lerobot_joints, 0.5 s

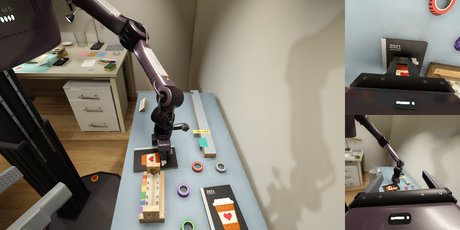R joints -24 108 -42 102 69 62 -105, 359 -319 415, 27 96 -7, 92 -24 32, 110. L joints 50 12 -88 56 -61 -27 -38, 454 56 25, 0 0 -100, 28 -96 0, 27. Torso joints 921. Base. Camera 547 -402 628, -10 77 -63, 99 15 3
{"right_j1.pos": -23.9, "right_j2.pos": 108.2, "right_j3.pos": -42.0, "right_j4.pos": 102.5, "right_j5.pos": 69.1, "right_j6.pos": 61.8, "right_j7.pos": -105.1, "right_grip.pos": 100, "left_j1.pos": 50.4, "left_j2.pos": 12.1, "left_j3.pos": -87.8, "left_j4.pos": 56.1, "left_j5.pos": -60.5, "left_j6.pos": -27.3, "left_j7.pos": -37.8, "left_grip.pos": 25, "t1.pos": 921.3, "forward.pos": 0.0, "left.pos": 0.0, "turn_left.pos": 0.0}

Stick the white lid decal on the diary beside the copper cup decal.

{"right_j1.pos": -23.7, "right_j2.pos": 108.5, "right_j3.pos": -42.5, "right_j4.pos": 102.6, "right_j5.pos": 69.7, "right_j6.pos": 61.8, "right_j7.pos": -104.9, "right_grip.pos": 100, "left_j1.pos": 51.1, "left_j2.pos": 10.6, "left_j3.pos": -87.3, "left_j4.pos": 56.1, "left_j5.pos": -62.1, "left_j6.pos": -28.1, "left_j7.pos": -36.2, "left_grip.pos": 25, "t1.pos": 920.1, "forward.pos": 0.0, "left.pos": -0.1, "turn_left.pos": 0.0}
